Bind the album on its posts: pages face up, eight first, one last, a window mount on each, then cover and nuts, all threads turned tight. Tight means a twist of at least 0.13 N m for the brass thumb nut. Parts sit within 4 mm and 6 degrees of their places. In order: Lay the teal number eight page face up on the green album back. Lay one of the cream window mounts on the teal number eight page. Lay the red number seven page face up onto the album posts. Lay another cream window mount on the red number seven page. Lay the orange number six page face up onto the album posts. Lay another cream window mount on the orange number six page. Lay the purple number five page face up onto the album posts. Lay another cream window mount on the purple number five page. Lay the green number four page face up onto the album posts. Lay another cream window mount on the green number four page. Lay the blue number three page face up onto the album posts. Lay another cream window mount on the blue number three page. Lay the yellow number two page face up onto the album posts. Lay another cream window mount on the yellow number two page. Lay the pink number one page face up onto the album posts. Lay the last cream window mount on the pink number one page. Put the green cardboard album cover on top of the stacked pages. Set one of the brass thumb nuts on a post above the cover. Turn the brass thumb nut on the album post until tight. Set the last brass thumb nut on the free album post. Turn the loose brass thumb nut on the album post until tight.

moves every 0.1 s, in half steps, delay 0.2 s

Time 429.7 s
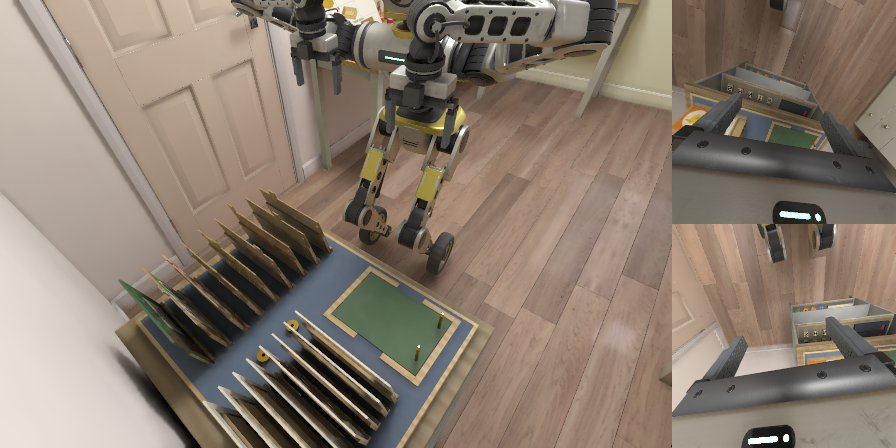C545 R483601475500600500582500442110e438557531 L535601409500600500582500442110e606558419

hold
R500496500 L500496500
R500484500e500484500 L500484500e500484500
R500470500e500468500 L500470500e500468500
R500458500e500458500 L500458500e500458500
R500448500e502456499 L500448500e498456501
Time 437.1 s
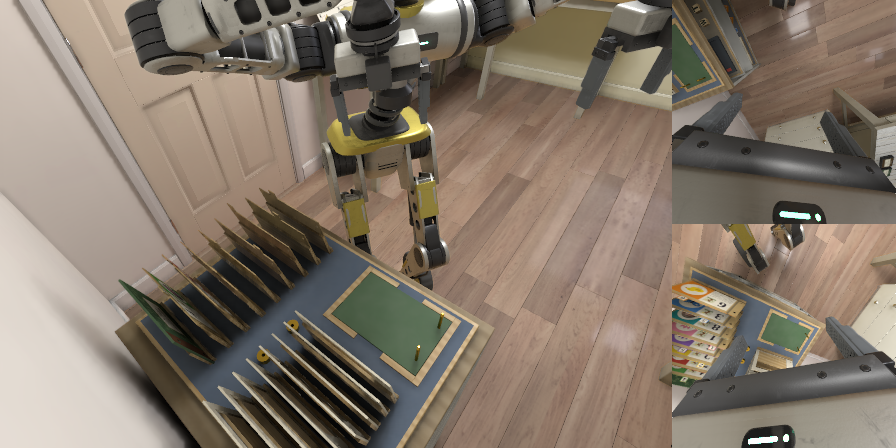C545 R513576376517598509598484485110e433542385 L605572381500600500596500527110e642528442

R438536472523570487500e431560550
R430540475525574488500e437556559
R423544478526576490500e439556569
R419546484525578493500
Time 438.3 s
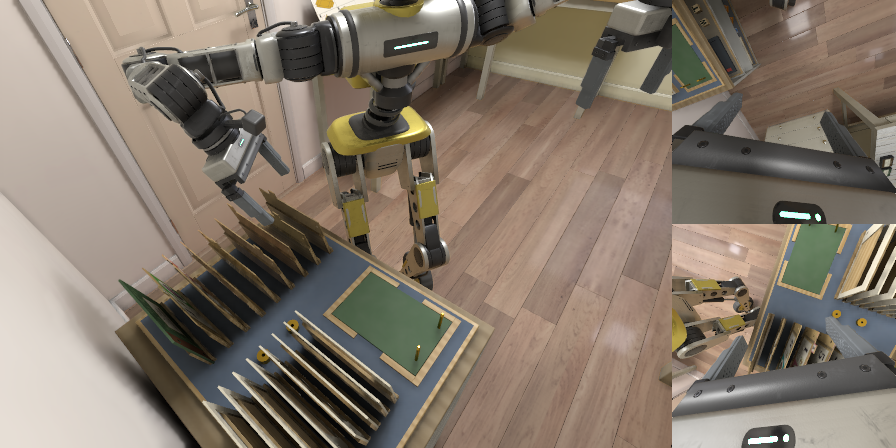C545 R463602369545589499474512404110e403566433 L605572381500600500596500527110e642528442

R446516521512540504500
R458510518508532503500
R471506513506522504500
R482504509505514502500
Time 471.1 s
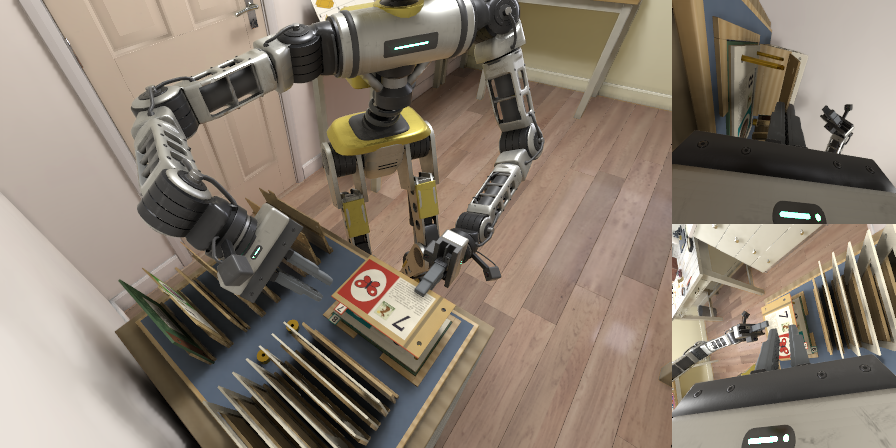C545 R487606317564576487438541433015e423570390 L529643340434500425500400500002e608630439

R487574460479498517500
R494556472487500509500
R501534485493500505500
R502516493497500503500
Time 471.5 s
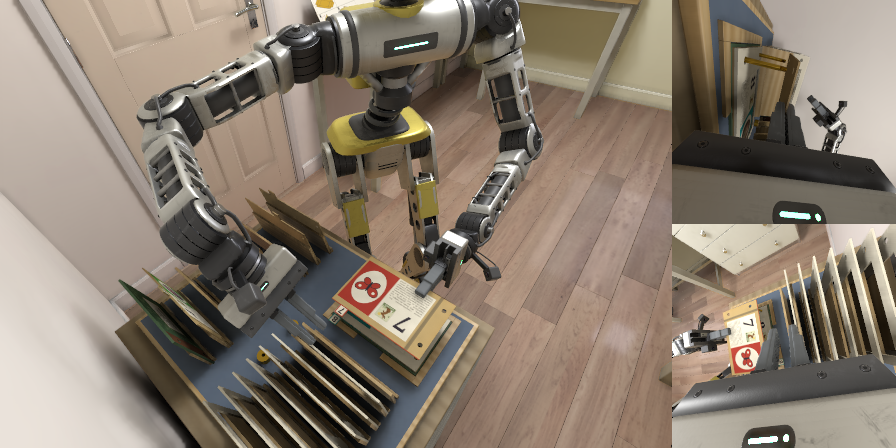C545 R485620309556580477436524427015e425574388 L529642341434500425500400500002e607630439

Re501492497
hold
L500500500
hold
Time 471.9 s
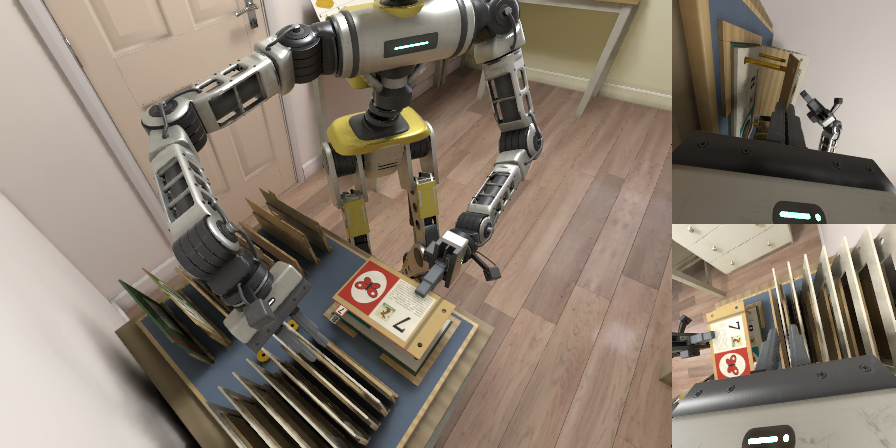C545 R485624308554580475435521427015e426574387 L528642341434500425500400500002e607630439

hold
R506508498 L500502500
R512518493 L500504500
R520530490 L498508501
R524536489 L498512501
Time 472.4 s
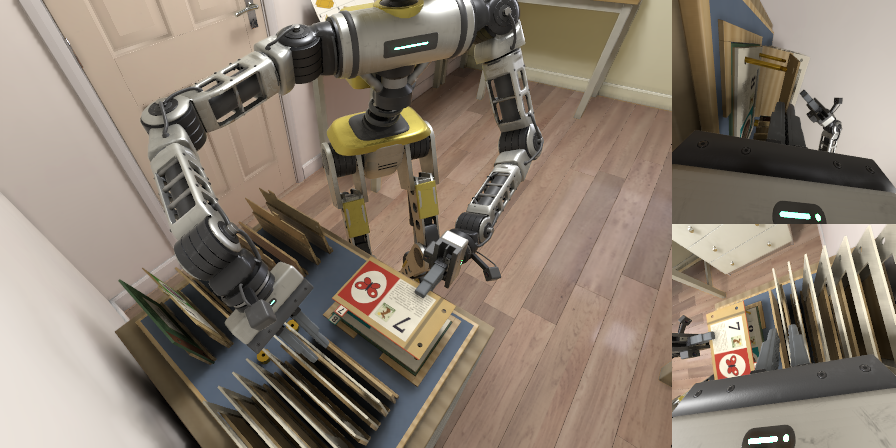C545 R486625307554580475435521427015e427574386 L529643341434500425500400500002e607630439

R521530492 L500514500498502501500
R513520495 L500512500
R507510497 L500508500
L500506500
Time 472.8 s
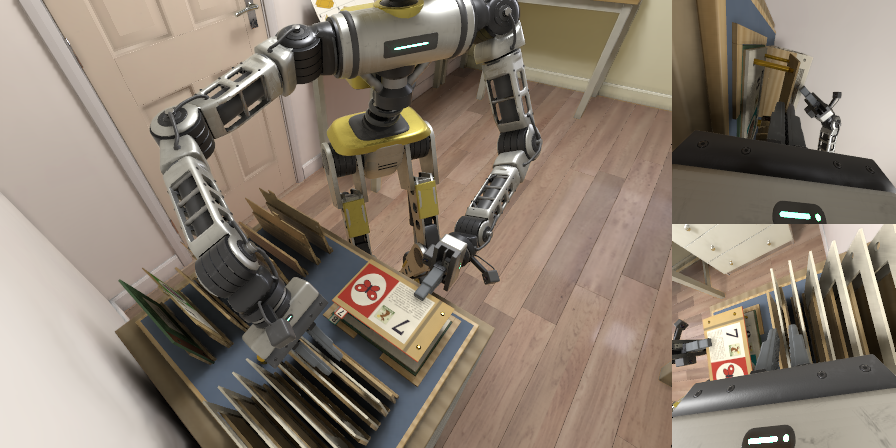C545 R490631306554580475435521427015e430577384 L528645341433499425500400501002e607630438

L500504500
hold
R500500500500502500485
hold
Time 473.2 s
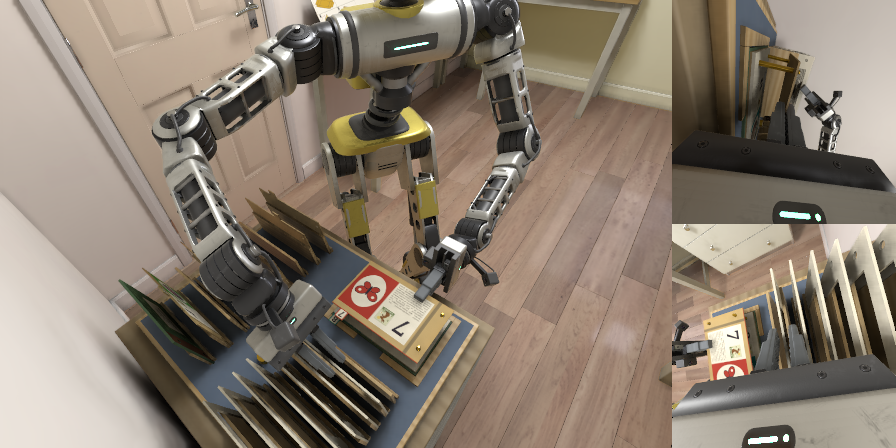C545 R490632305554580475435521427015e430577384 L528646341433499425500400501002e606630438

hold
hold
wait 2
R497488499 L500504500
R497476497 L500512500502500499500
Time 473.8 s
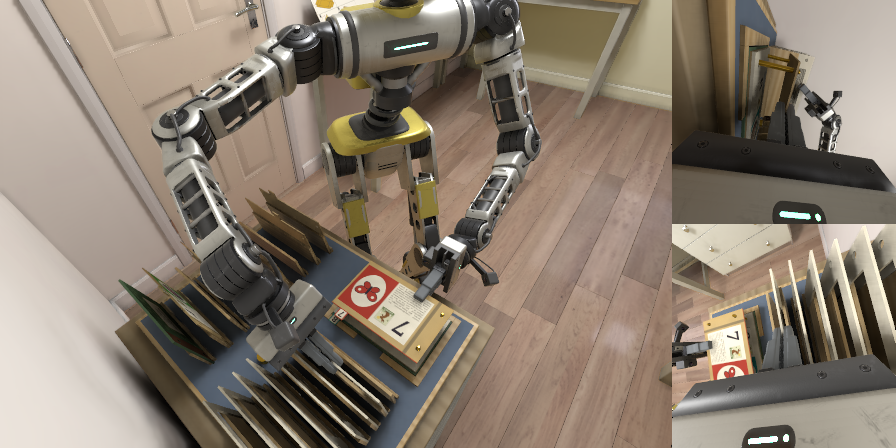C545 R491632305554580475435521427002e430577384 L528646341433499425500400501002e606630439

R495454493 L500520500505500496500
R493436492 L500524500507500495510
R493420492502500499500 L500522500507500495509
R496418495503500497500 L500516500505500496500
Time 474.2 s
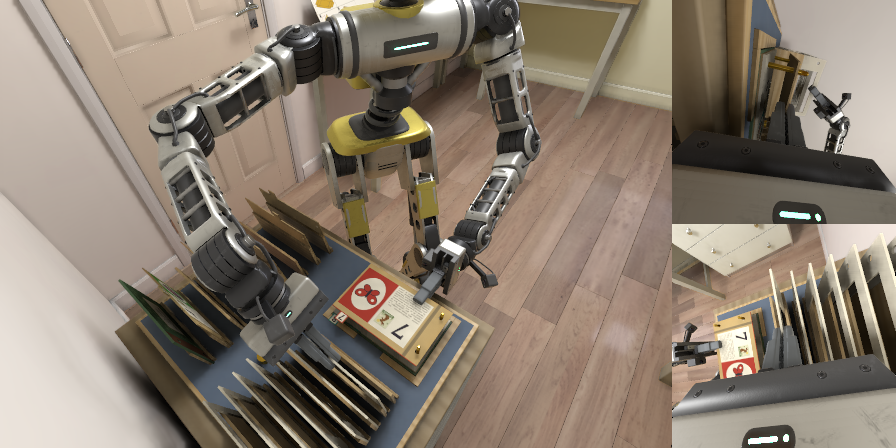C545 R489623304554580475435521427002e430574384 L528650341433503425498400498002e606630438

R504434505510500494500
R513454517516502492500
R524476529524502489500
R532494539528504485500
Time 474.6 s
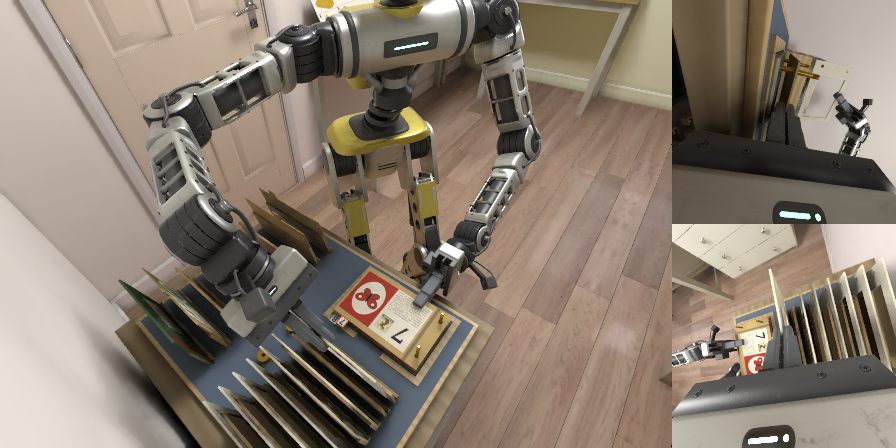C545 R491607306558579482435531430002e431570383 L528652341434506425496400495011e606630438

R535502542532504483500
R536502544532504483500 L501500502
R538502543530504484500 L504500509
R536502544530504484500 L506500521
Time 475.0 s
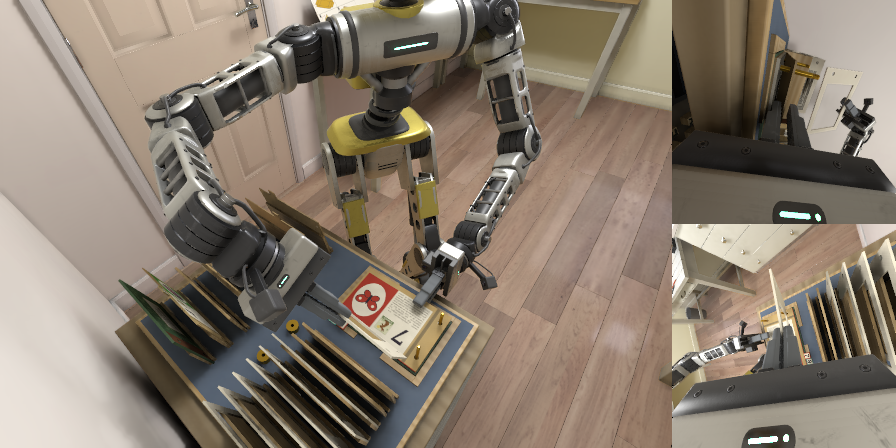C545 R497607314566575496438551441002e431571382 L528652341434506426496400496011e606630438

R536502544532504483500 L511494534
R536500544532504483500 L514484542
R536500544532502483500 L516462537
R535500542530504484500 L515442527498498505526
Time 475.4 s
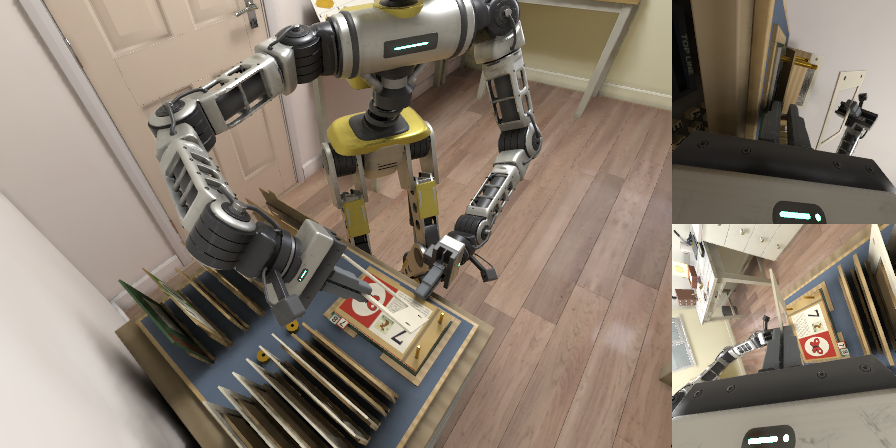C545 R505608324574566511444571457002e431574382 L531650347434506425496400495011e610632444

R531500537529504487500 L508440514492498514500
R525500531524502489500 L503448507489498521500
R519500521516502492500 L500454504487498528500
R511500513510502494500 L497460503485496534500e470514516
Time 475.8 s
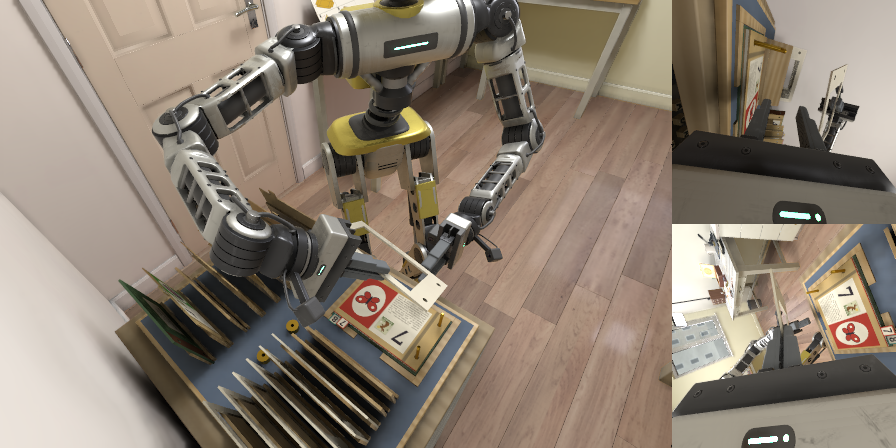C545 R512608332581555522451583475002e431577383 L533638351435497425505400500037e612633450

R505500507 L499464503483496534500e465514514
L501464502485494534500e461514511
L499464503485496534500e462514508
L500464504484496532500e463512504
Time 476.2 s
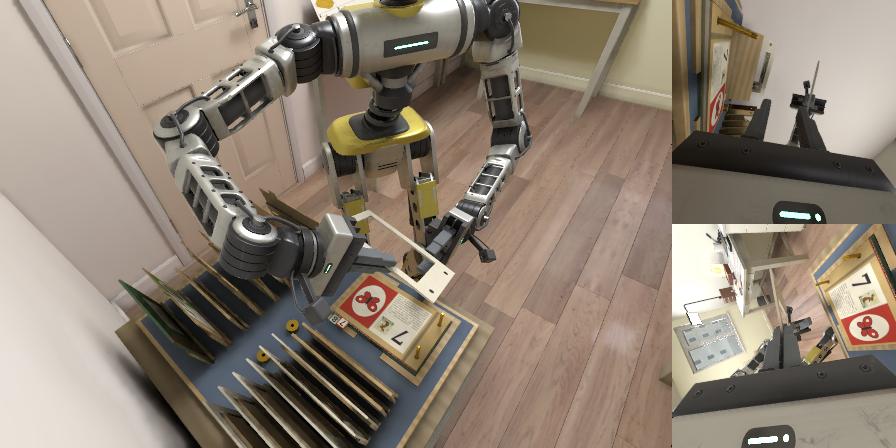C545 R514608334583551523453586479002e431577383 L532630352441472424529405511037e605636453

L500474504488496524500
L501484502493498516500
L502492499497500508500
hold
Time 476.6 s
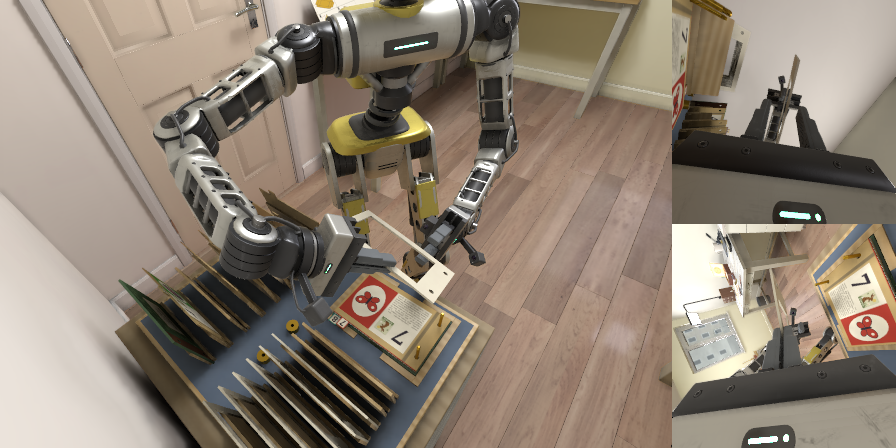C545 R514608334583551523453586479002e431577383 L532624353449456426546414520037e599638453

hold
hold
L496496495
L491490488
L486484480
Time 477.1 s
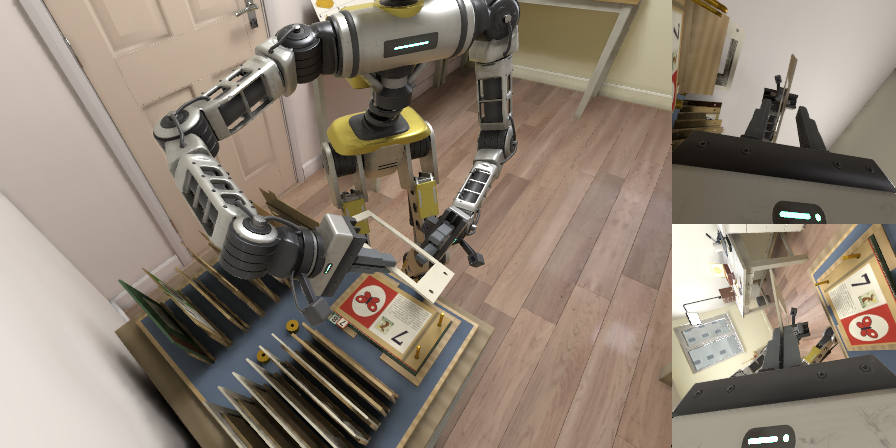C545 R514608334583551523453586479002e431577383 L532623352449455427547414521037e599637453

L484480474
L484482476
L490488485
L495496493
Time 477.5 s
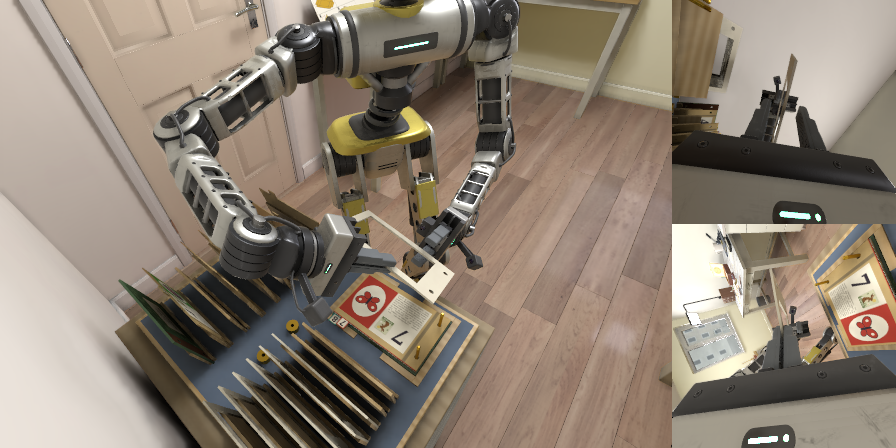C545 R514608334583551523453586479002e431577383 L529620347449455427547414521037e596637448

hold
hold
L500500500501500502464
hold
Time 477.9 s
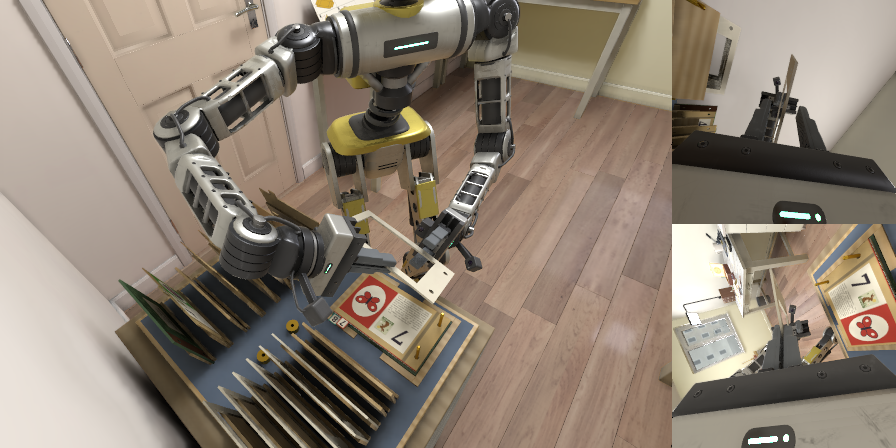C545 R514608334583551523453586479002e431577383 L528619346450455427547414521031e595637447

L500500500500500500500
hold
R500500500500500500522
hold
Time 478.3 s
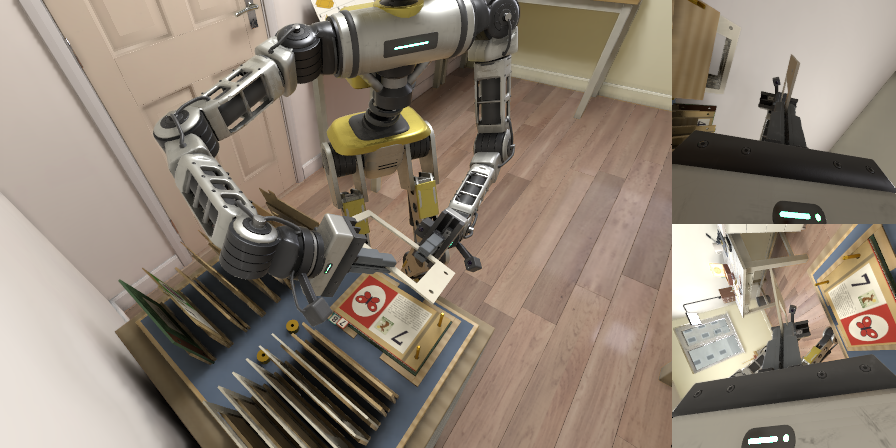C545 R514608334583551523453586479002e431577383 L529619346450455426547414521003e595637447

hold
hold
R497498499
R490494497
R479488495
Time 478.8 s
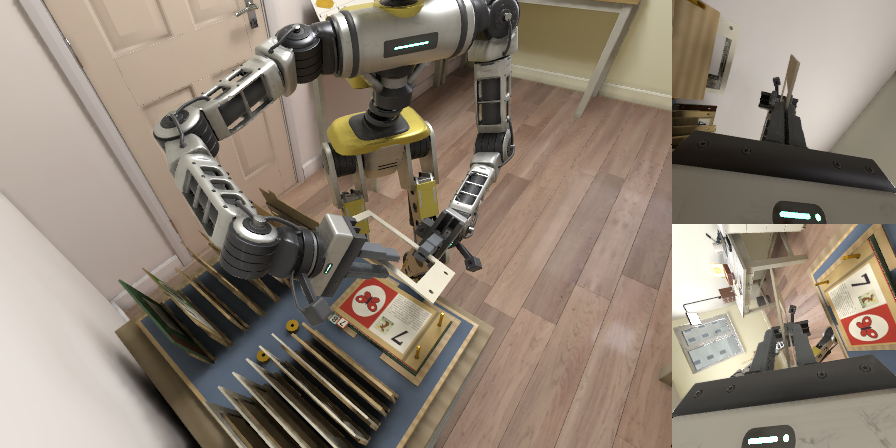C545 R513608334583551523453586479024e431577383 L528619346450455426547414521003e595637447

R463480499497498503500 L499504498501500497500
R453476507494496507500 L500512496502500493500
R454482524487492511500 L500524496505502485500
R458490542483490517500 L500534494508502477500
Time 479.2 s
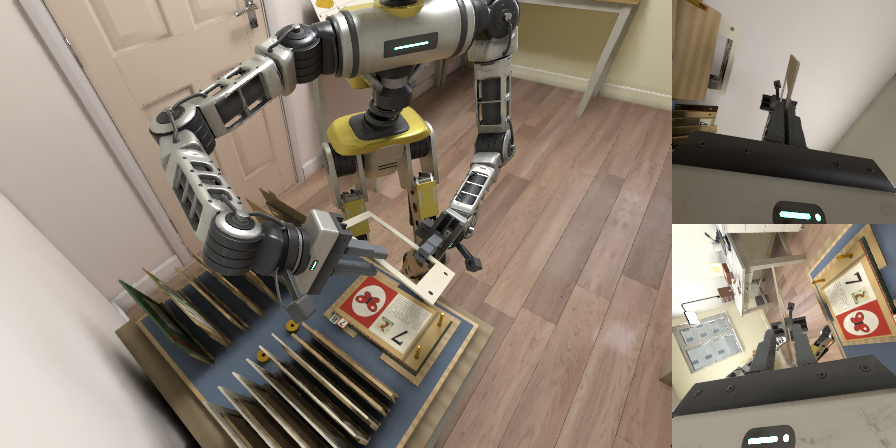C545 R506604334581554523451584476024e428575385 L528620346449456426545413520003e595636447

R461496556479488523500 L500544489511502472500
R464498561477488524500 L499550487512504470500
R465500560477488524500 L501554487511504468500
R463500559477486524500 L502554489513504467500
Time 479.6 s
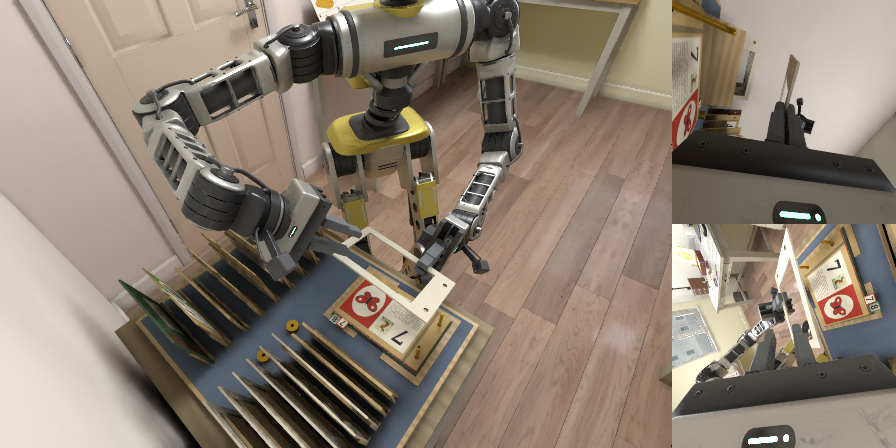C545 R497603346568571519441569458024e419571394 L528631344439475425525404512003e601635445

R463500559479486523500 L502550489513504472500
R464502561479486523500 L503540490510502477500
R461512564479488523500 L502528493506502483500
R458522568480488521500 L501516497504500488500
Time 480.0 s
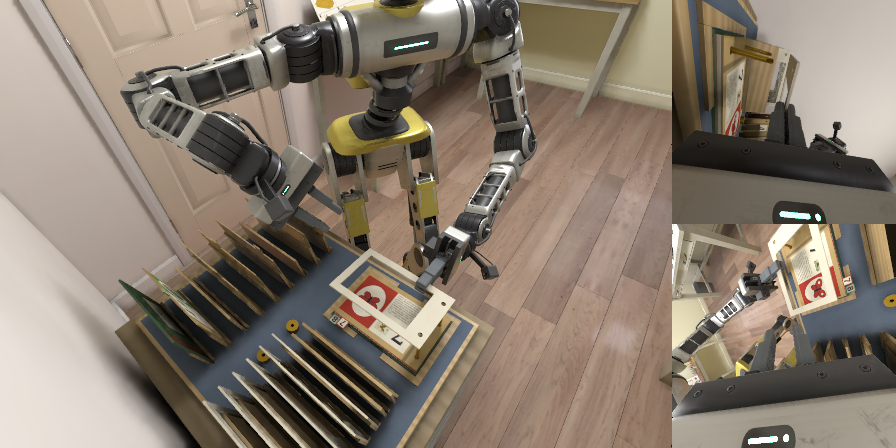C545 R490603358555583513436551443024e412568404 L529640341435492425507400504003e606631441

R456538570482488520500 L500508500502500495500
R455550573482488520500
R460554569483490517500
R467550560487492516500e484494569
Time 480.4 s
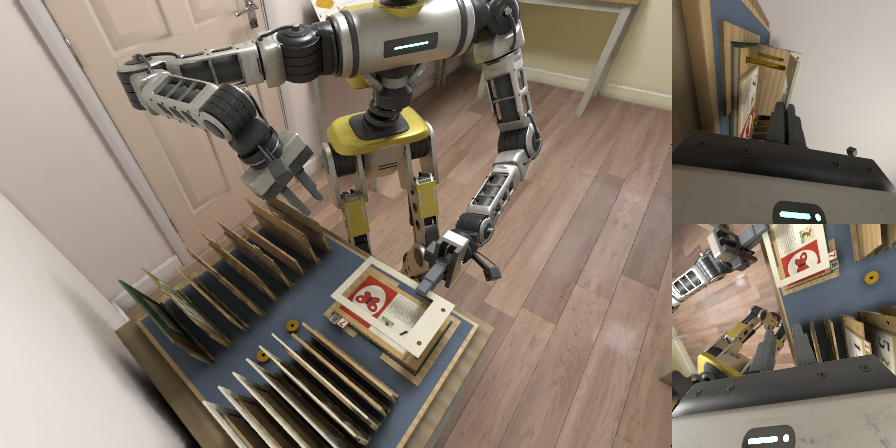C545 R480611373540591503434532431024e405565420 L529642341434497425502400502003e607630440

R480538538491496510500
R492526518496498506500
R498514507
hold
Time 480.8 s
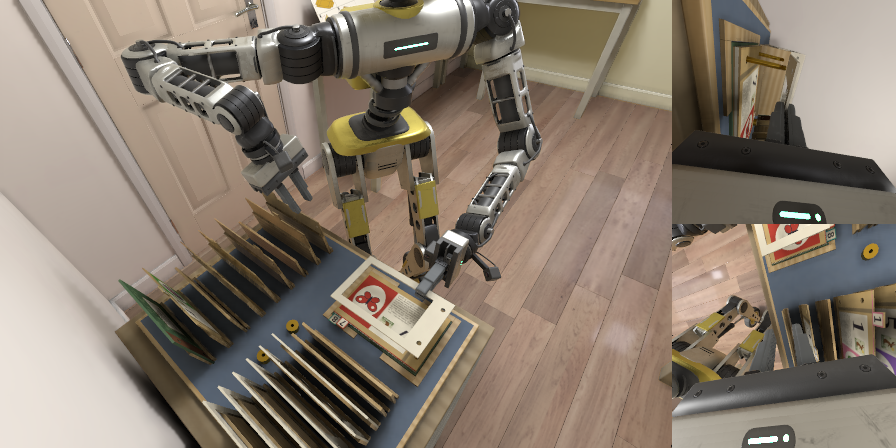C545 R475620382533595498435521427024e403564431 L529642341434497425502400502003e607631440

hold
R502508499 L500502500
R506518500 L500504500
R513534499 L500508500502500499500
R515546501 L500512500501500497500
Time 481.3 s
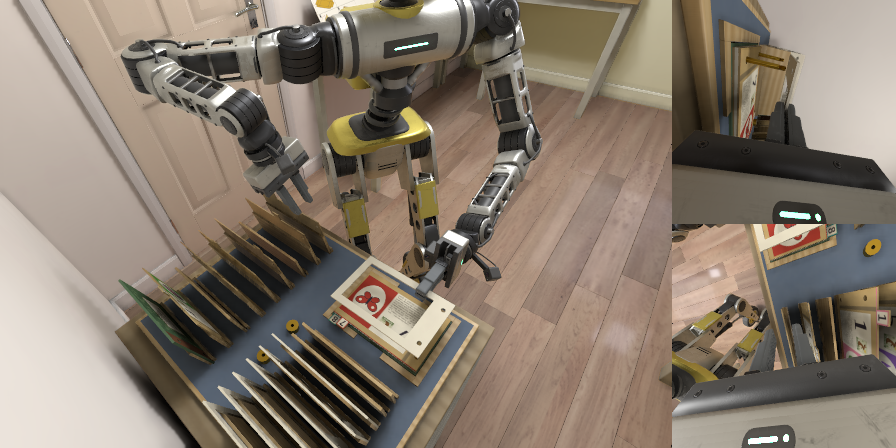C545 R476621382532595498435521427024e403564430 L529642341434497425502400502003e607631440

R517548500 L501514497501500497500
R515542499 L499512498503500497500
R510532498 L500510500
R506520500
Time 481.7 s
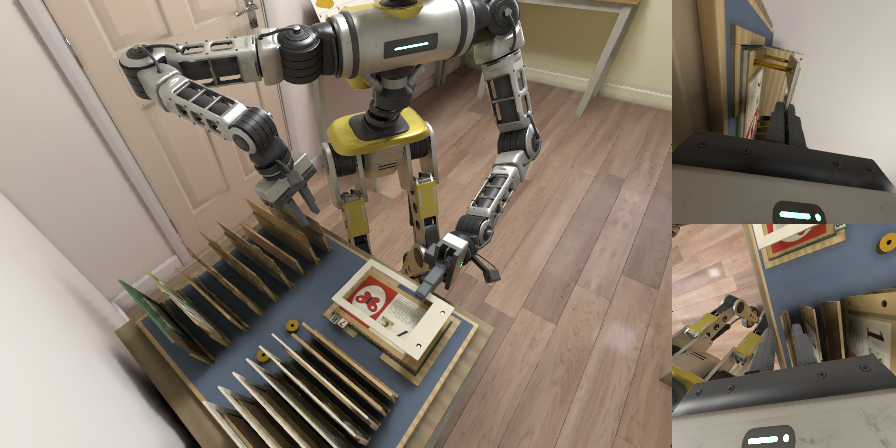C545 R479630382533595498435521427024e404565425 L529645341434499425500400501003e607631439

hold
R502502499
hold
R500500500499498498476
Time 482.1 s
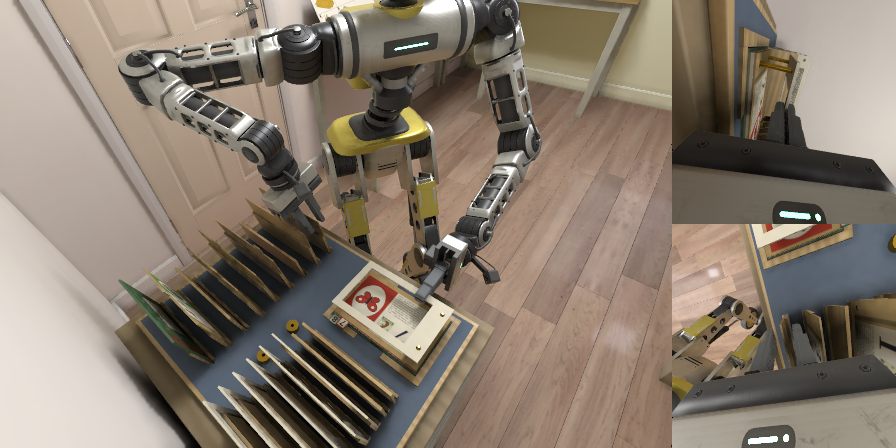C545 R480634382533595498435521427024e405566423 L529646341434500425500400500003e607631439

hold
R498500501500500500500
hold
hold
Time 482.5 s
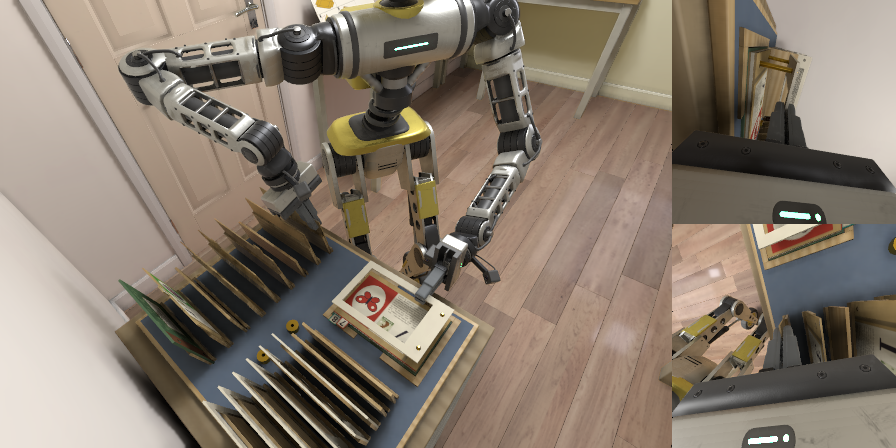C545 R480634382533594498436521426001e405566424 L529646341434500425500400500003e607631439

hold
R502490495 L500506500502500499500
R505476490 L500512500504500499500
R508456482 L500518500505500496500
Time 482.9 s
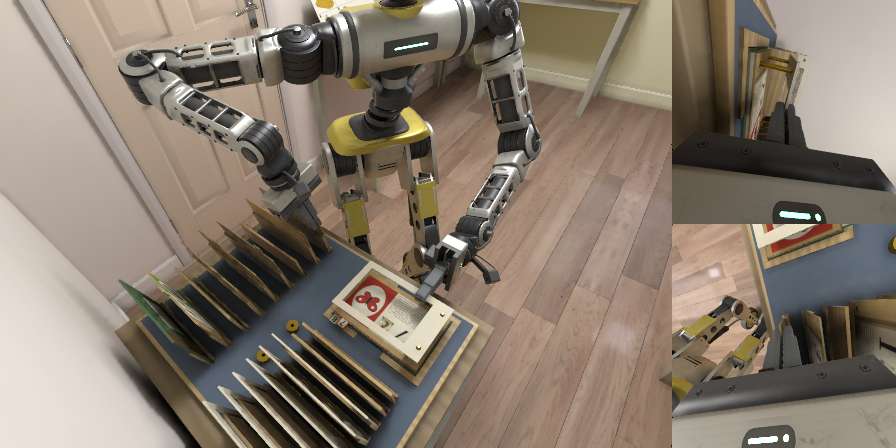C545 R481632381533594498436521427002e405566423 L529647341434501425499400499003e607631439

R511436474 L500522500504500494510
R515420466 L500520500505500496508
R516410464 L500516500503500497500
R517406461
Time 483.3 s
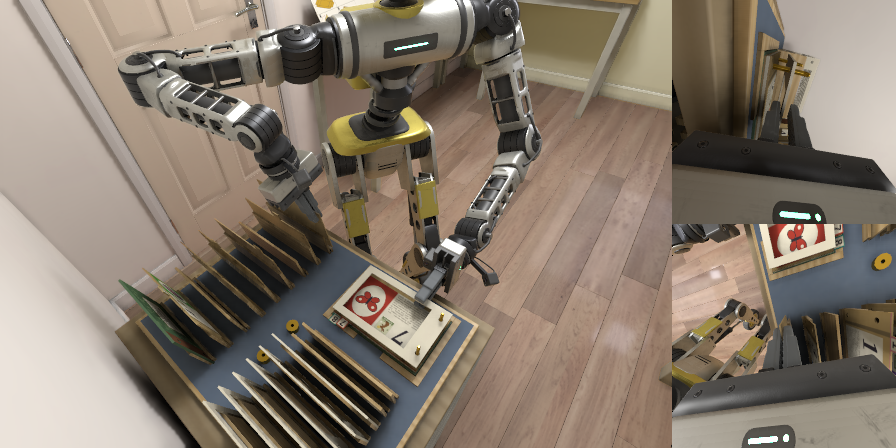C545 R483620376533594498435521427002e406566419 L529650341434505425497400496011e607631439

R517406461e520494447
R519414461502502499500e524488446
R520426462505502496500e526488449 Le497496499
R523450459507504491500e523494459
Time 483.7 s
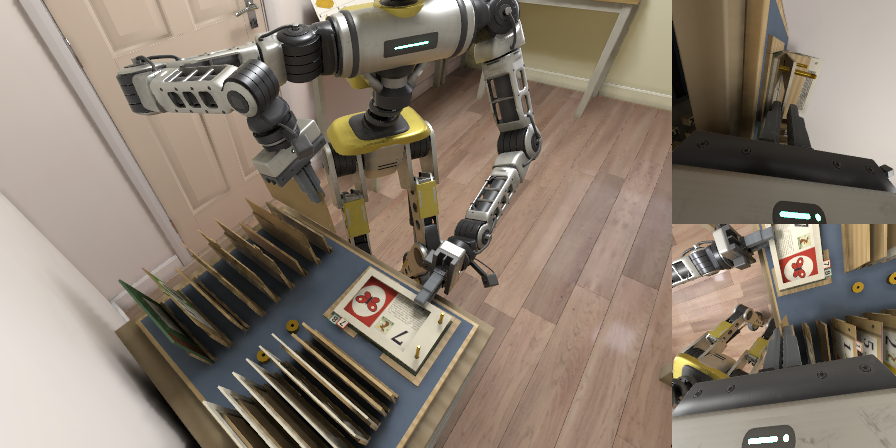C545 R486600368533594498435522427002e410565408 L529651341434506425496400496011e606629439

R525474458511508485500
R528500457515510479500 L503498507
R530518456518512474500 L505498518
R530526456520514473500 L508496531
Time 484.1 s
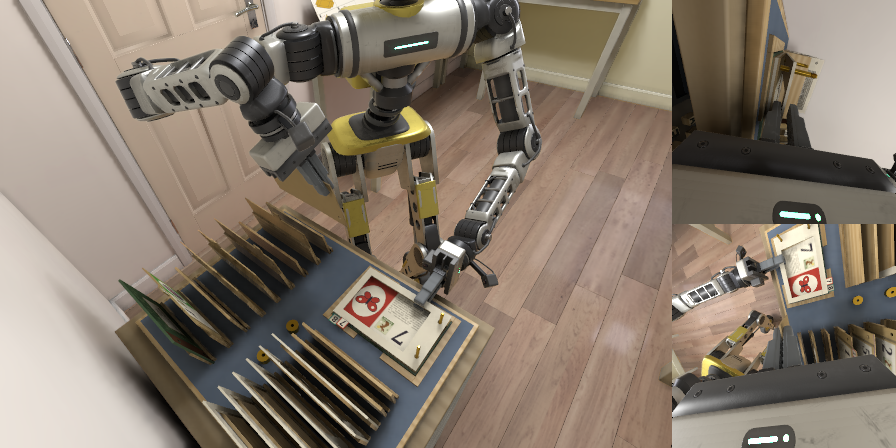C545 R492593359543590505435535433002e415565400 L529651342434506425496400496011e607630439

R530526454522514472500 L511488539
R530524454522512472500 L512466536
R530524456520512473500 L510448526499502503526
R530524456520514475500 L506442515495506508500
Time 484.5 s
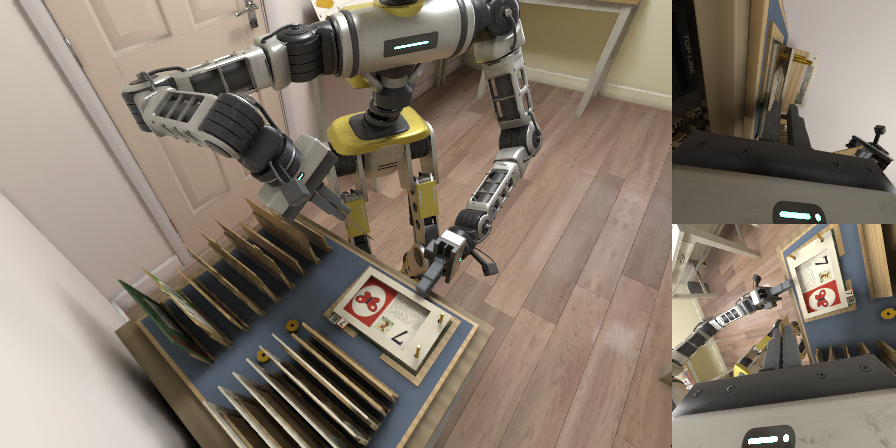C545 R498599349561578513438558446002e418568395 L531648349434506425495400496011e611631446

R530524454520514475500 L499446509490510512500
R529524452520512473500 L491456505486514518500
R528522455520512473500 L488462502483518522500
R525520458519512476500 L485468501481518522500
